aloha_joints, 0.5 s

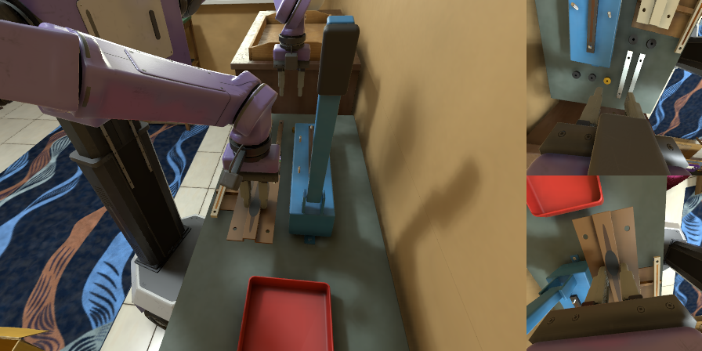R joints 113 34 52 111 -60 -71 -18, 445 -122 120, 0 0 -100, -96 -28 0, 23. L joints 144 64 26 132 -60 -79 3, 380 269 166, 0 0 -100, -96 -30 0, 42. Torso joints 771. Base. Camera 624 -451 524, -32 67 -67, 91 40 -4
[2.517, 1.116, 0.446, 2.301, -1.051, -1.370, 0.057, 0.45, 1.964, 0.587, 0.912, 1.945, -1.051, -1.247, -0.311, 0.25, 0.771, 0.000, 0.000, 0.000]

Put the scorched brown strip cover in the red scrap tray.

[2.515, 1.115, 0.446, 2.300, -1.051, -1.369, 0.057, 0.45, 1.944, 0.854, 0.846, 1.807, -1.057, -1.296, -0.669, 0.16, 0.772, 0.000, 0.000, 0.000]
